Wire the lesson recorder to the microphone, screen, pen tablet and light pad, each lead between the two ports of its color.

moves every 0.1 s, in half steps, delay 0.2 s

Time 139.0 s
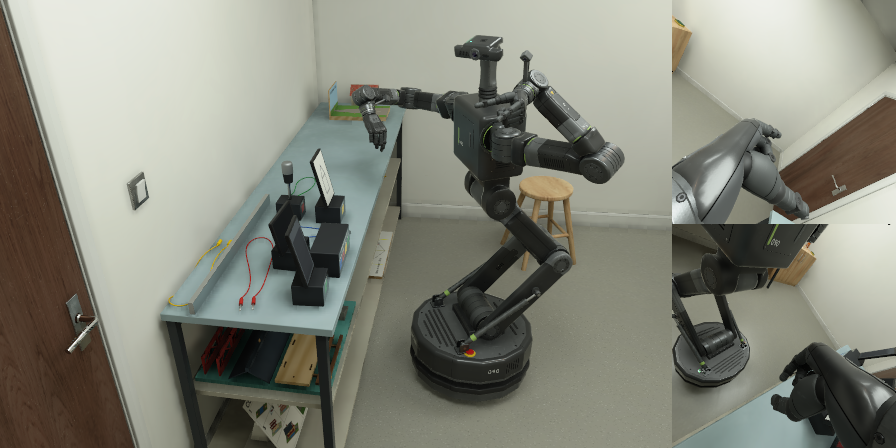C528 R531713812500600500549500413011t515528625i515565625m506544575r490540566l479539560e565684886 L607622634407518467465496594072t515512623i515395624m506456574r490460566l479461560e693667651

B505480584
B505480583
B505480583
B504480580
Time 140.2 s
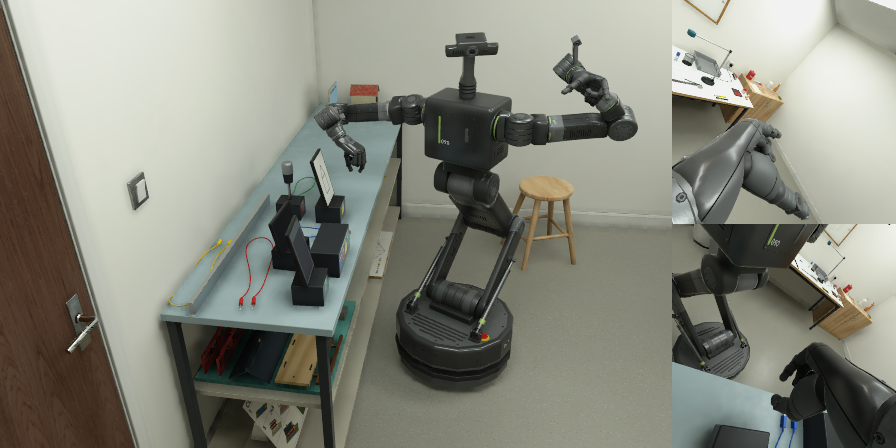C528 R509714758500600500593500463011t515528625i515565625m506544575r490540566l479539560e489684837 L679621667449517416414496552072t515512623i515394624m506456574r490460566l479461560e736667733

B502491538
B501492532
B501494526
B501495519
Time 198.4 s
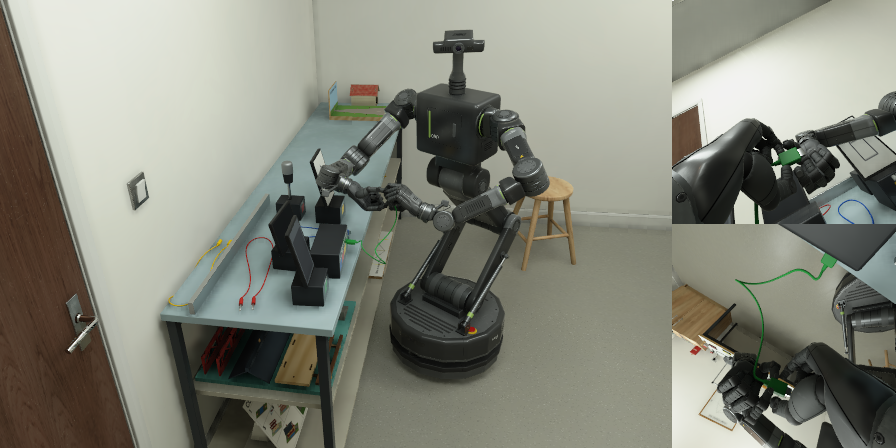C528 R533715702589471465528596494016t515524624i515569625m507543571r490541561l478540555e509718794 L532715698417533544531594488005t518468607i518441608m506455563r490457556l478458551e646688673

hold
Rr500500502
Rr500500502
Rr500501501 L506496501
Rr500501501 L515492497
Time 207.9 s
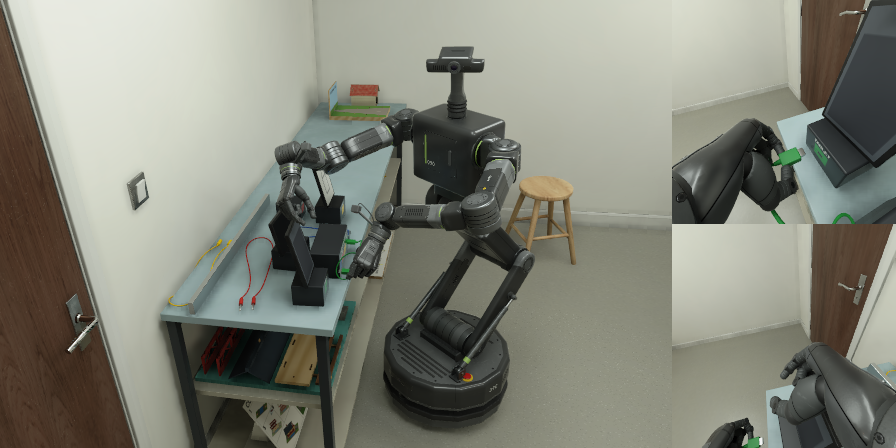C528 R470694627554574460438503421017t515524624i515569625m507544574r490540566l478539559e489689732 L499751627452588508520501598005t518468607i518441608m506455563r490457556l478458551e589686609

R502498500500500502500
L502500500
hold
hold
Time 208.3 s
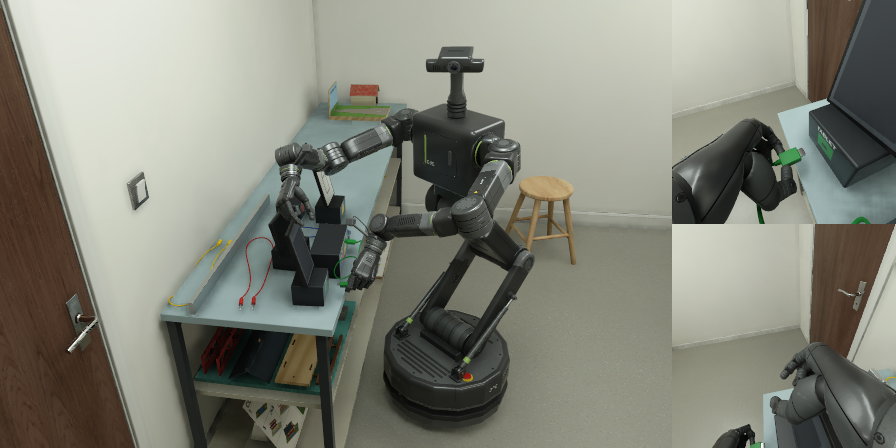C528 R469694626553574459439500421017t515524624i515569625m507544574r490540566l478539559e489690732 L498757627454589506517503598005t518468607i518441608m506455563r490457556l478458551e587688610

L517500505
L537502507
L561508510
L577510511
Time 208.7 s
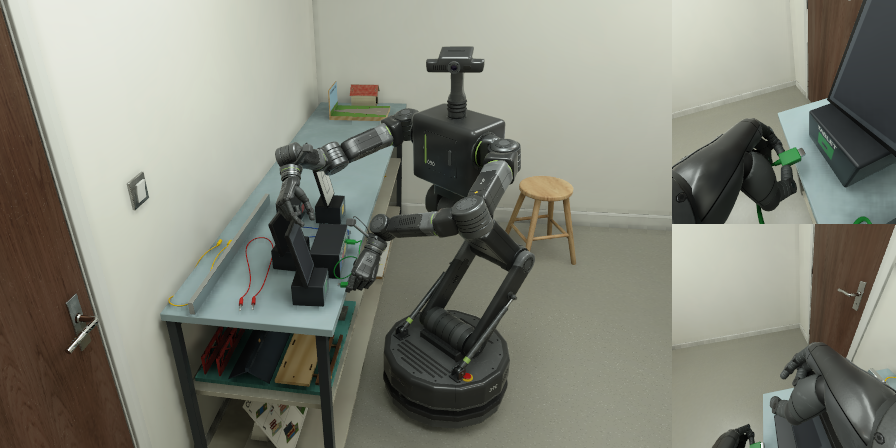C528 R469694626553574459439500421017t515524624i515569625m507544574r490540566l478539559e489689732 L500757627454589506518503598005t518468607i518441608m506455563r490457556l478458551e589689609

L591514514
L593514514
L581512514
L563508510
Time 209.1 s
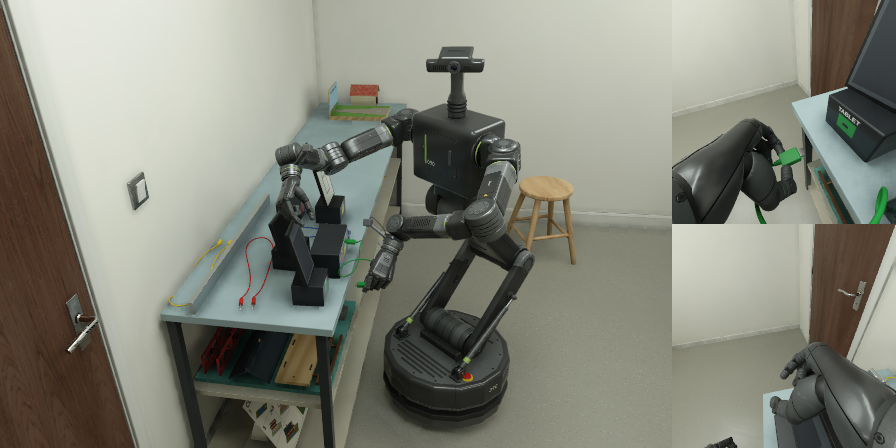C528 R470694626553574459439500421017t515524624i515569625m507544574r490540566l478539559e489689732 L516760630454589506518503598005t518468607i518441608m506455563r490457556l478458551e600691605

L535504507
L513502505
hold
hold
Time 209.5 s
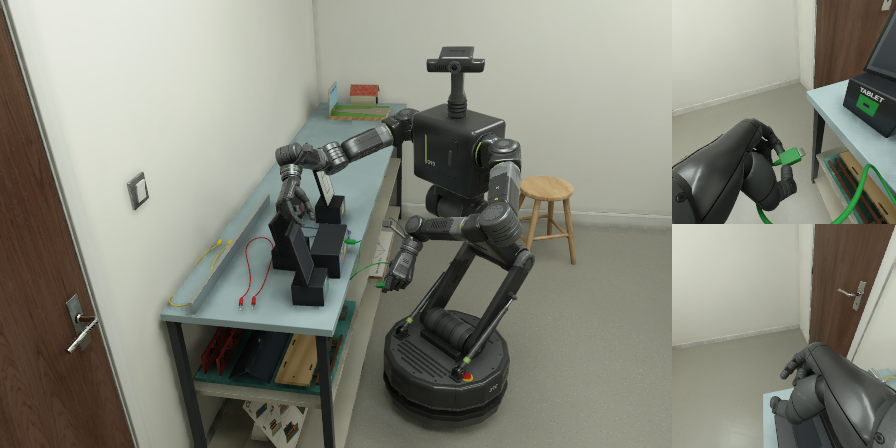C528 R470694626553574459439500421017t515524624i515569625m507544574r490540566l478539559e489689732 L527762631454589506518503598005t518468607i518441608m506455563r490457556l478458551e606692604

hold
hold
hold
L484498499
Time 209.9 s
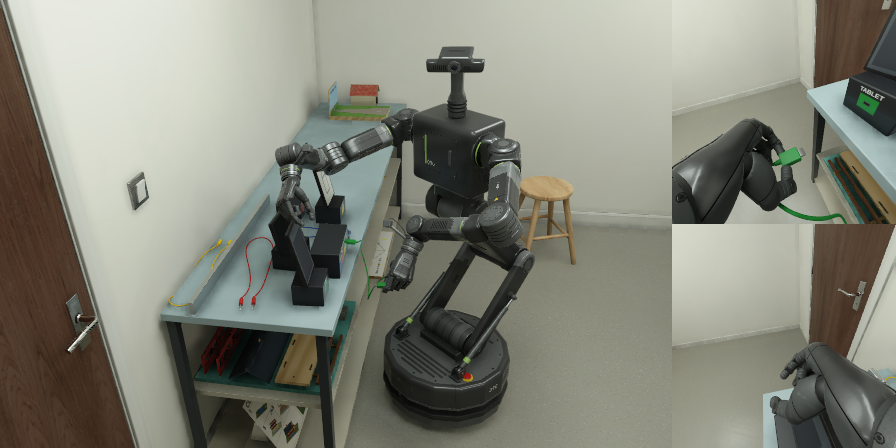C528 R470694626553574459439500421017t515524624i515569625m507544574r490540566l478539559e489689732 L527762631454589506518503598005t518468607i518441608m506455563r490457556l478458551e606692604

L464498495
L442498493
L426498492
L420492493
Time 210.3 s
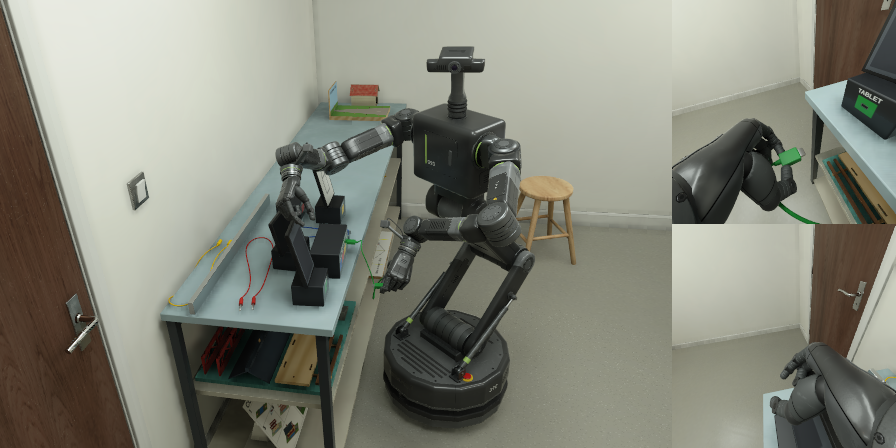C528 R470694626553574459439500421017t515524624i515569625m507544574r490540566l478539559e489689732 L522762630454589506518503598005t518468607i518441608m506455563r490457556l478458551e602692605

L420484491
L432478493e454484518
L446474496
L464476497
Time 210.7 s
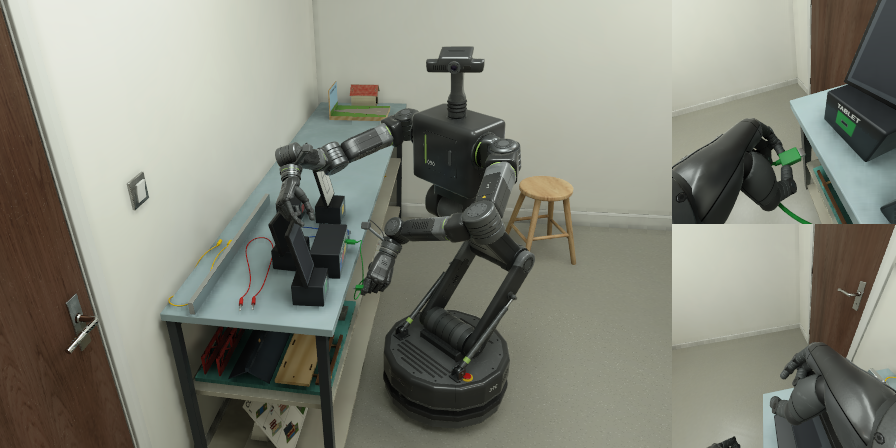C528 R470694626553574459439500421017t515524624i515569625m507544574r490540566l478539559e489689732 L506760628454589506518503598005t518468607i518441608m506455563r490457556l478458551e591690609

L476482497
hold
hold
hold
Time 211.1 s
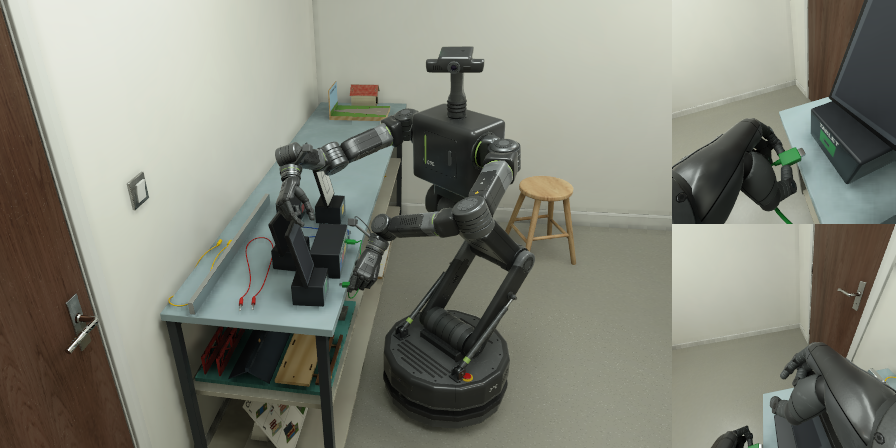C528 R470694626553574459439500421017t515524624i515569625m507544574r490540566l478539559e489689732 L499757627454589506518503598005t518468607i518441608m506455563r490457556l478458551e588688610

hold
hold
L502498500
hold
L502498500
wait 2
R504508503 L487504504
R506518503 L473508505502502500500
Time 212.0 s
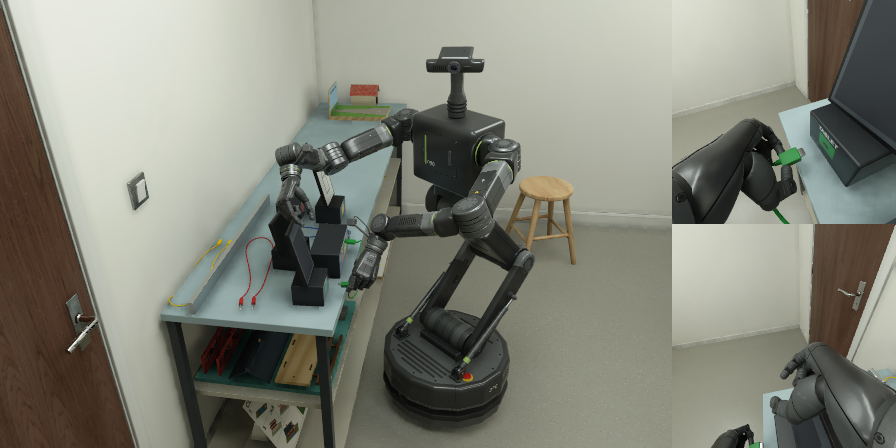C528 R470694626553574459439500421017t515524624i515569625m507544574r490540566l478539559e489689732 L499757627454589506518503598005t518468607i518441608m506455563r490457556l478458551e588688610

R506524503 L464512505
R504520503 L465510503
R504512503 L475506505
L485500503
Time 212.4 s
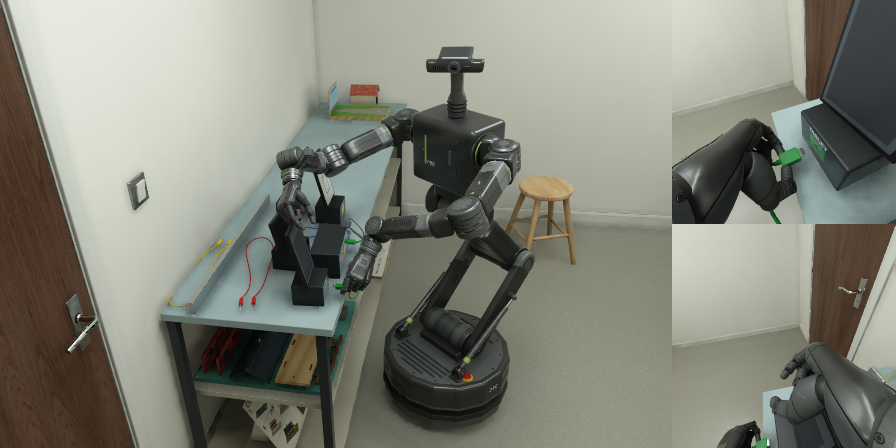C528 R470698626553574459439500421017t515524624i515569625m507544574r490540566l478539559e489692733 L493759627454589507518502598005t518468607i518441608m506455563r490457556l478458551e585690612

L493496503
R502498502 L495496503
R502504502 L495498503
R502510502 L493498503
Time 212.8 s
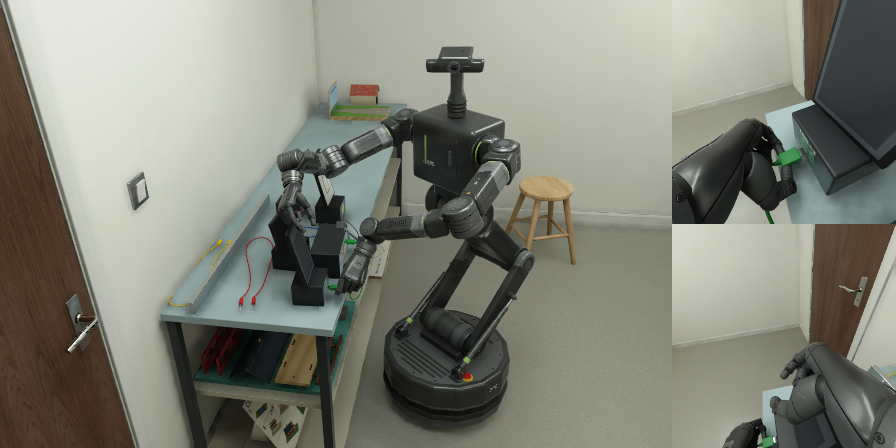C528 R470699627553574459439500421017t515524624i515569625m507544574r490540566l478539559e489693733 L490760628454589507518502598005t518468607i518441608m506455563r490457556l478458551e582691614

R502512500 L495498503500498500500
R502514500 L497494504
R502520500e502506502
R502526500l501499501e501508504 L499494504
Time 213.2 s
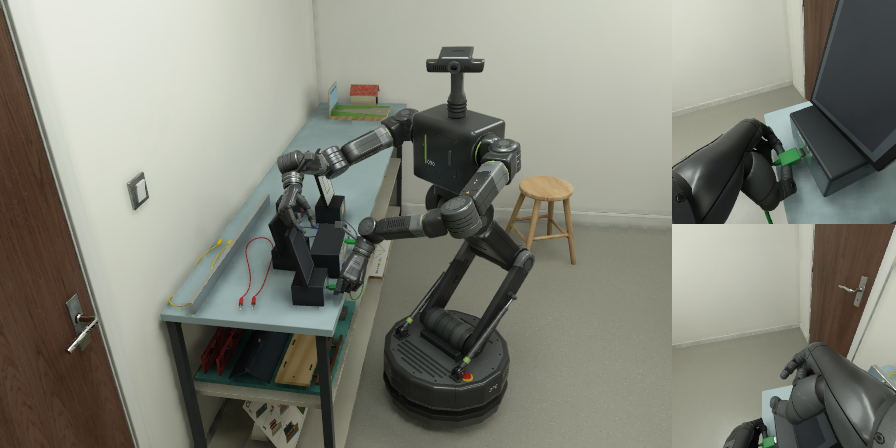C528 R470701627552574459439499421017t515524624i515569625m507544574r490540566l478539559e489694733 L489759628454589507518502598005t518468607i518441608m506455562r490457556l478458551e581691615

R504528501 L499494504
R504528501r500501501
R506528501 L498496502500498500500
R506530501 L496498501
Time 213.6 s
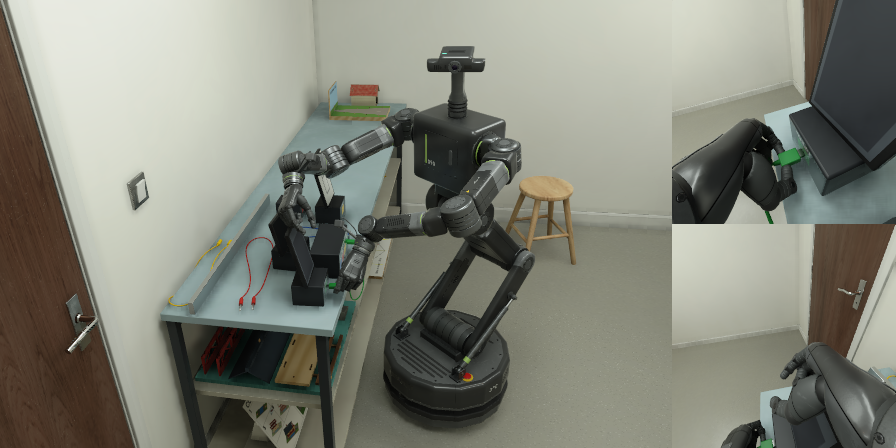C528 R470701627551575458439497421017t515524624i515569625m507544574r490540566l479539560e489694734 L489759629454589506518502598005t519468607i518441609m506455562r490457556l478458551e580691615

L496500501500498500500
Rr500501501 L496500499
R506528499l500501500 L496500499
hold
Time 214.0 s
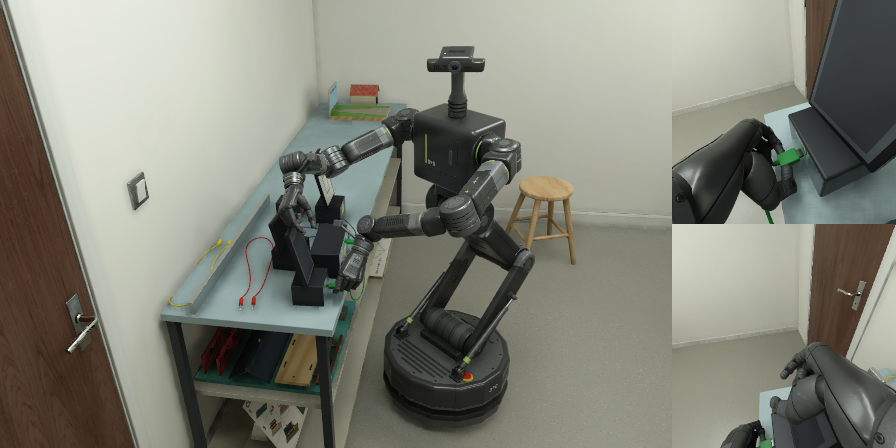C528 R470701627550576458439496421017t515524624i515569625m507544574r490540566l479539560e489694734 L488759629454589506516502599005t519468607i518440609m506455562r490457555l478458551e579691616

hold
R506528499502498490500
hold
hold
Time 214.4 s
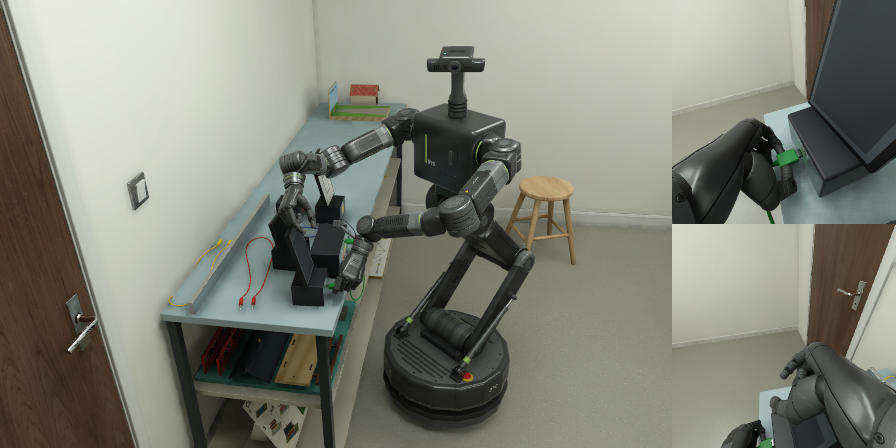C528 R470701627550576458439496421017t515524624i515569625m507544574r490540566l479539560e489694734 L488759629454589506516502599005t519468607i518440609m506455562r490457555l478458551e579691616

R506542499r501501501 L498498502500498500500
R506552499 L496498501
R506554499l500499500 L493500503500498500500
L489500502500496500500
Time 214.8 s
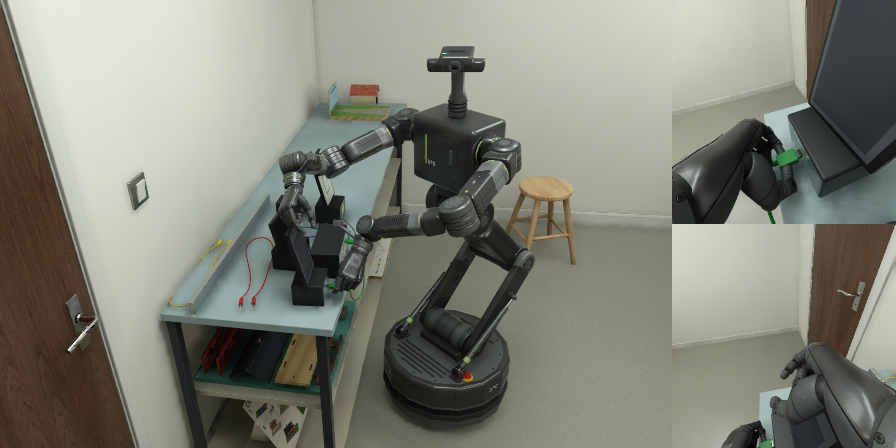C528 R470701627549576457439495421017t515524624i515569625m507544574r490540566l479539560e489694734 L488759629454589505515502599005t519468607i518440609m506455562r490457555l478458551e579691616

L487500504500494500500
R507552497 L485498505500494500500
L485498505500494500500
L482496507502494500500
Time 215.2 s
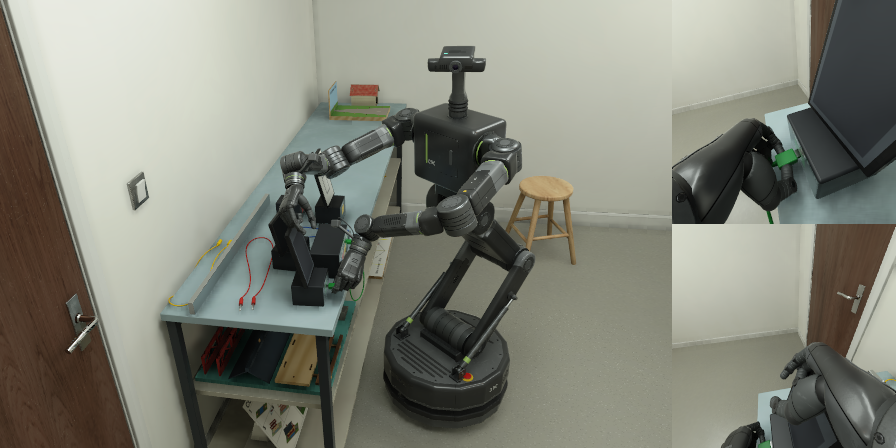C528 R470701627548576457439494421017t515524624i515569625m507544574r490540566l479539560e489695735 L487759629454589503511502599005t519468607i518440609m506455562r490457555l478458551e577692618

R509552498 L480496506502496500500
L480496506500496502500
Rl500501500
L482496507
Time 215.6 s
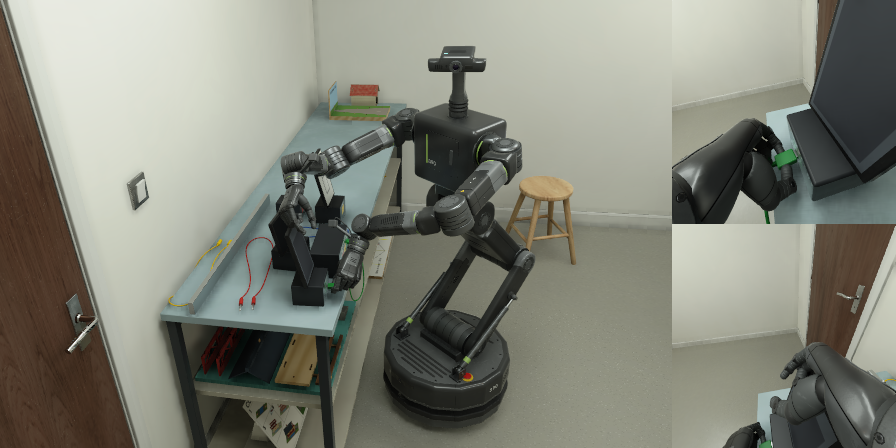C528 R471701627548577457439494421017t515524624i515569625m507544574r490541567l479539560e489695735 L486759629454589502507501600005t518468607i518440609m506455562r490457555l478458551e576692619

hold
Rr502500500l501500500
hold
R509552496 L478496508
R511554496 L474494509502498500500
R513554496r501500499 L471492511501498494500
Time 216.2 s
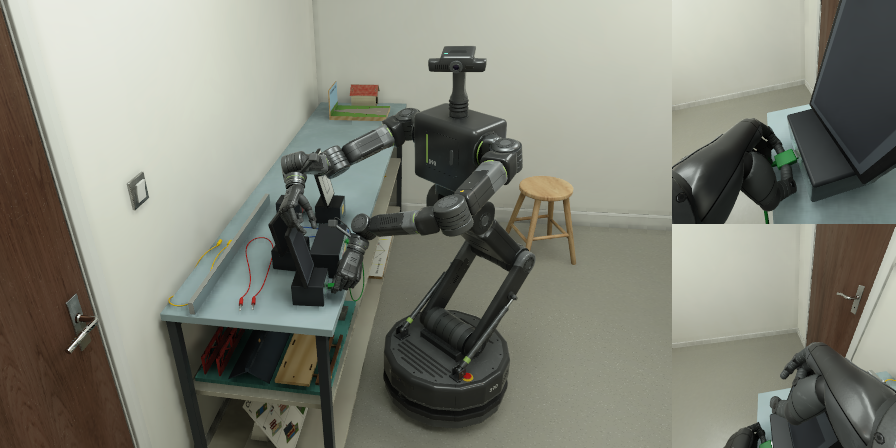C528 R471701627548577457439493421017t515524624i515569625m507544574r490541567l479539560e489695735 L486759629453588501506502600005t518468607i518440609m506455562r490457555l478458551e575692620

L469490510501500484500
Rl500500499 L471490511500498482500
Rr500499499 L475492515501492494500
L477496516501488506500
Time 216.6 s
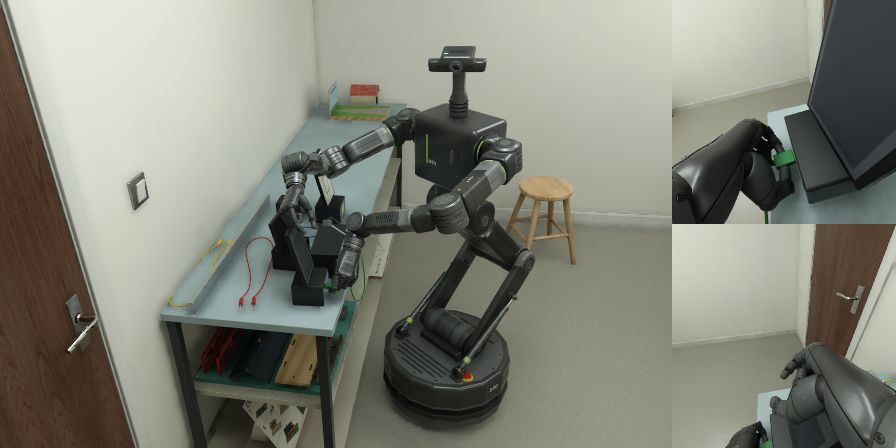C528 R471701627547577457439493421017t515524624i515569625m507544574r491541567l479539560e489695735 L485758629460592500503501600005t515467607i518439609m506455562r490457555l478458551e572692622

L478498518499490516500
Rr501500499 L479500516498496520500
Rl500499500 L479502514498504522500
Rr501500498 L480502510499512518500
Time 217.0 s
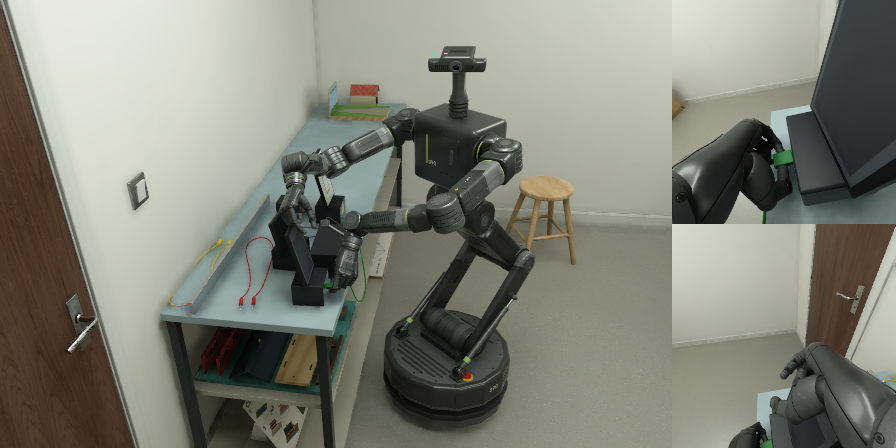C528 R471701627547577457439493421017t515524624i515569625m507544574r490540567l479539559e488695735 L485759630454589495494502600004t514466606i518438609m506455562r490457556l478458551e571693624

Rl500500501 L480502508499518514500
L478500506500522508500
L479498504500524500500
L479496504500522492500
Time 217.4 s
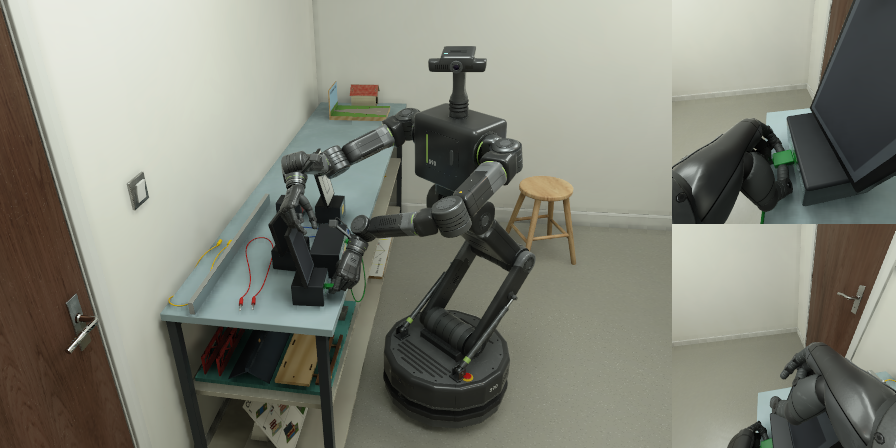C528 R471702627547577458439494421017t515524624i515569625m507544574r490540565l479539559e489695735 L484759629445584500503502600004t514466605i518438609m506455562r490457555l478458551e575694620

Rr501500500 L478494506499516485500
L478490506498508481500
L478488508498502479500
L480492510498494487500
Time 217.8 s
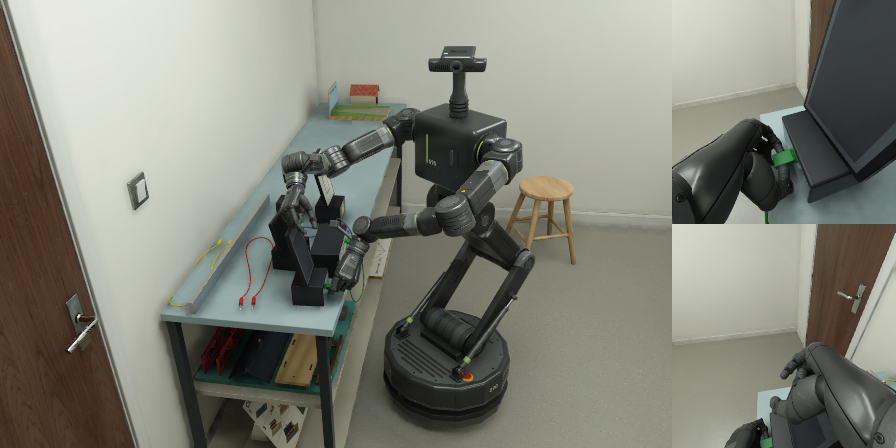C528 R471702627547578458439494421017t515524624i515569625m507544574r490540566l479539560e489695735 L484759629453588504513502599004t515466606i518438609m506455562r490457555l478458551e575691619

L479494512499488504500
L481496513500488512500
Rr500500501
hold
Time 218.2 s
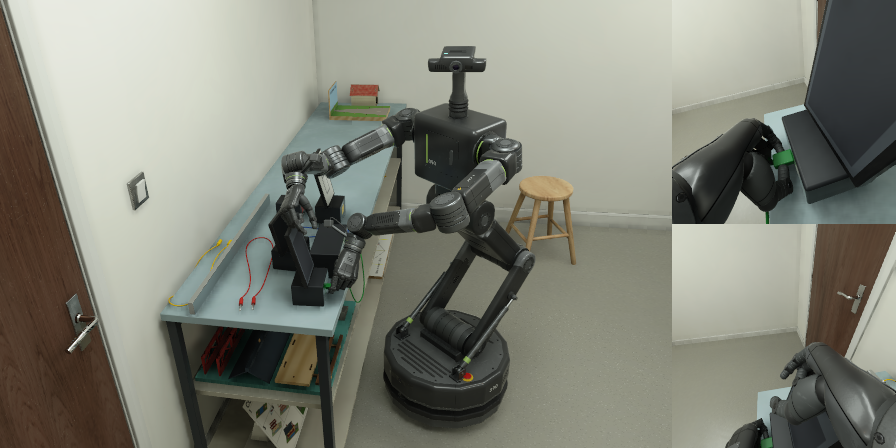C528 R471702627547578458439494421017t515524624i515569625m507544574r490540565l479539560e489695735 L484759629455590501506502600004t514466606i518438609m506455562r490457556l478458551e573691621

hold
R506524499500500490500 L493496507500508500500t506477486i506528481
R502500502498500498500r500501501 L502498502500514500500t506481490i506525484m500500502r500500502l500500501
R502488502498500498500 L504498501500516500500t504493496i502511493m500501506r500502506l500501503
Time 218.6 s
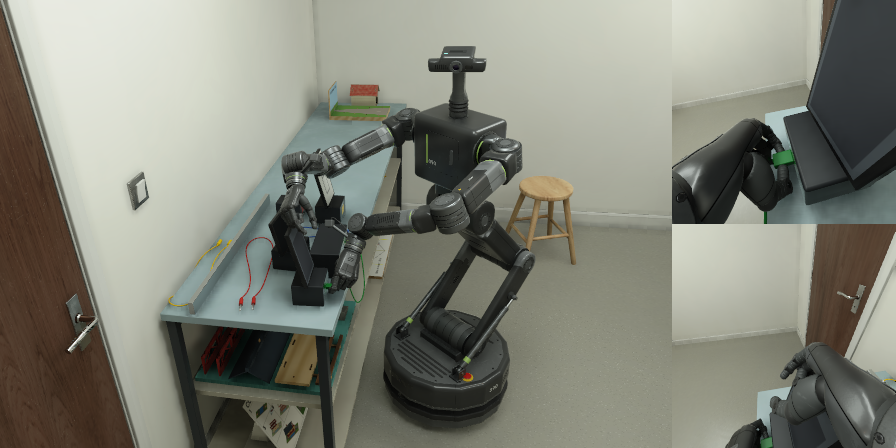C528 R471702627547578458439494421017t515524624i515569625m507544574r490540566l479539560e489695735 L484759629454589500504502600004t514466606i518438609m506455562r490457556l478458551e573691621

R502482502r500501500 L502498502500516500500t502504501i500497498m500501510r501503507l500501505
R504482503 L501498504500514500500t501506501i499494499m500501509r500502508l501502507
R503488505 L502496502500512500500t501507501i500494499m500500506r500500508
R502492502 Lt500504499i500496499r500499507l501501503
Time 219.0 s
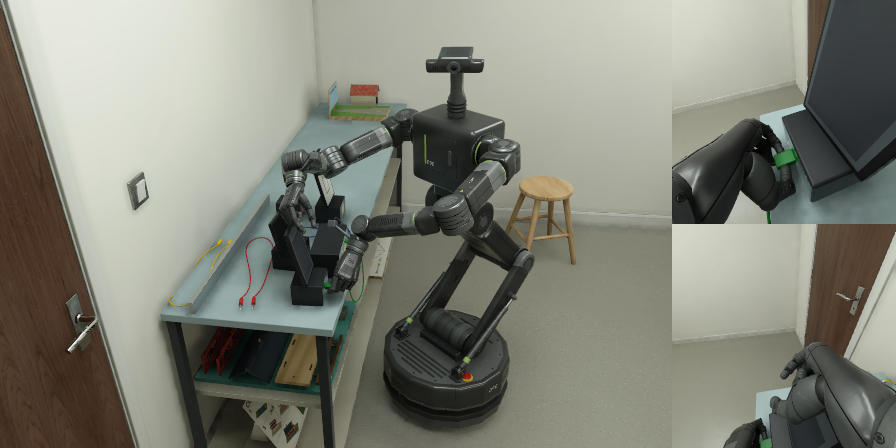C528 R471700627546578458439494421017t515524624i515569625m507544574r490540566l479539560e488694735 L484759629454588506515501599007t517469607i518436608m506457570r490460559l478460555e576690618

Lt500501499r500499506
Lt500499499i500500499r500499505
R502500500 Li500501500r500499505l500500501
Li500502501
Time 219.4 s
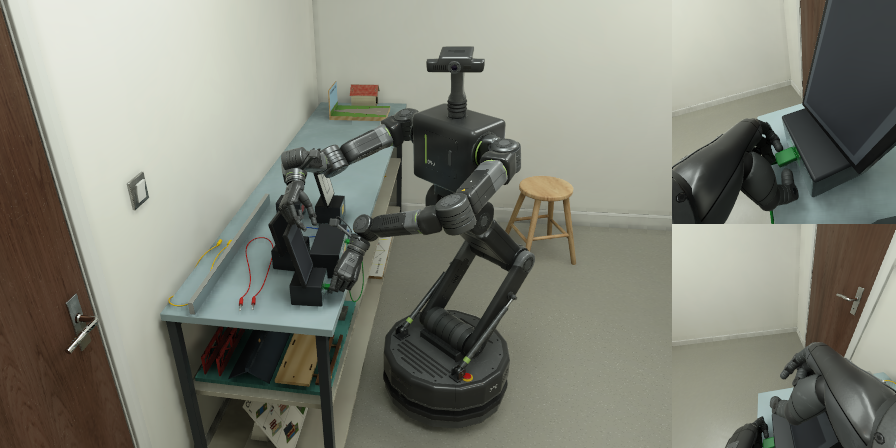C528 R471699627547578458439494421017t515524624i515569625m507544574r490541566l479539560e488693735 L485758630454589507519502598015t517474607i517431607m506456574r490460565l479461559e577690617

L500502500r500499504
R500498502 L502496500i500501500
R499494504 L506488501
R499490504 L510470500
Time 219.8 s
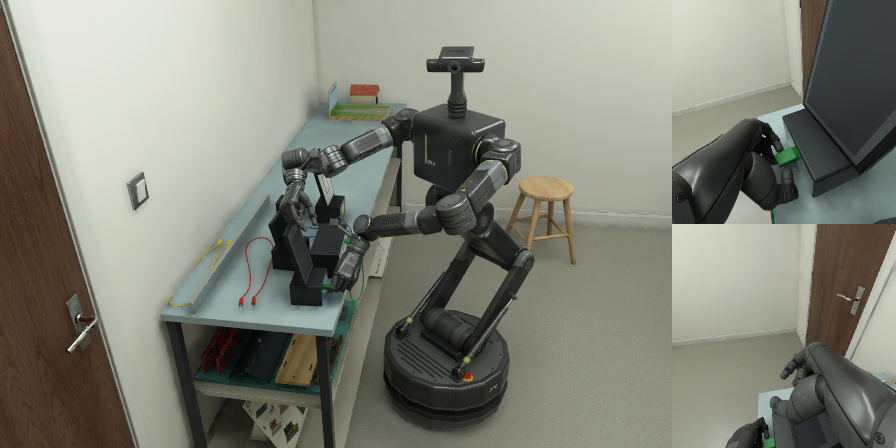C528 R471699627547578458439494421017t515524624i515569625m507544574r490541566l479539560e488694735 L485758630454589507519502598014t517473606i517432608m506456574r490460567l478461560e577689617

R502486502 L515454499i500501499
R504482503 L521440498r500500499
R504476503 L525436497
R504482503 L521452498r500500498
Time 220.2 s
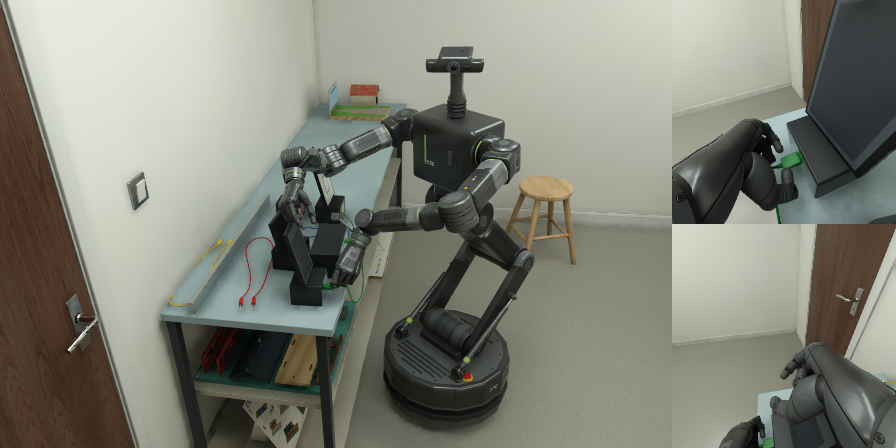C528 R471697627547577458439494421017t515524624i515569625m507544574r490541566l479539560e488693735 L487751630454588507519502598013t517473606i517433607m506456574r490459570l478461560e579686615

R502492500 Lr500500498
hold
hold
R502498502
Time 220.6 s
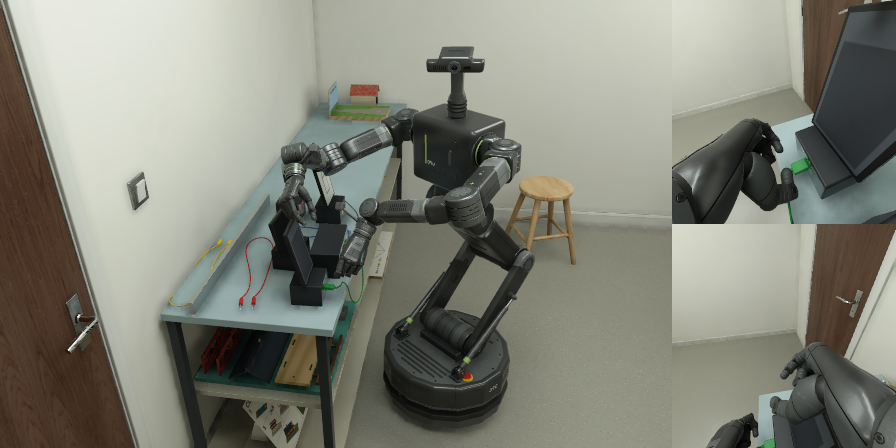C528 R471694627547578458439494421017t515524624i515569625m507544574r490541566l479539560e488691734 L490744629454588507519501598013t517473606i517433607m506456574r490459567l478461560e582681612

hold
hold
L504498503504498499500e500496500
L505500505508496500500e500492500
L505500505512496500500
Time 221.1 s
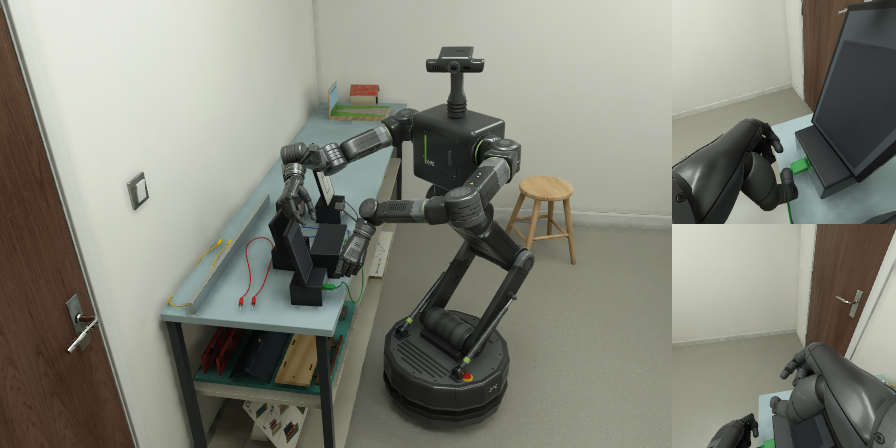C528 R471694627547578458439494421017t515524624i515569625m507544574r490541566l479539560e488691734 L490744629454589508519501598013t517473606i517433607m506456574r490459567l478461560e582681612

L507502507516494499500e505494497
L510502510522492500500e505490495
L510500512526488501500e507486493
L511498514531486500500e509488494
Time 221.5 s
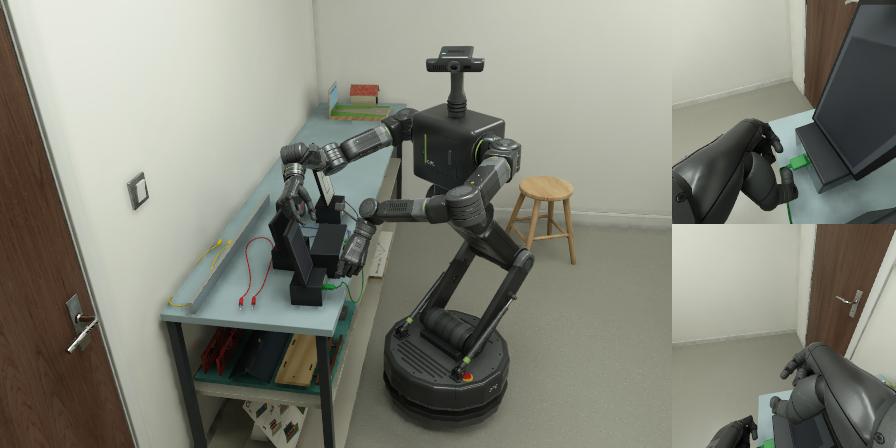C528 R471694627547578458439494421017t515524624i515569625m507544574r490541566l479539560e488691735 L491745631454588515515491599013t517473606i517433607m506456574r490459567l478461560e583679612

L511496516535486501500e509486494
L513494519536484501500e512484492
L514492521541480500500e512484492
L512486525545476501500e514482492
